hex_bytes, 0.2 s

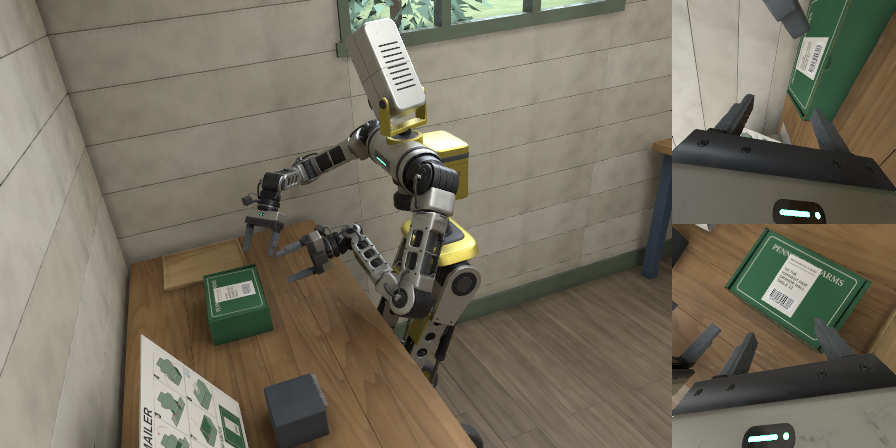R -311 733 1318, -29 79 -54, -89 0 46, 79. L -218 736 1216, -94 21 -28, 20 98 6, 80. Base. Camera 892, -5 45 89, 99 10 0

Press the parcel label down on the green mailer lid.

7D68037BB800800800471800800800800800800462800800800
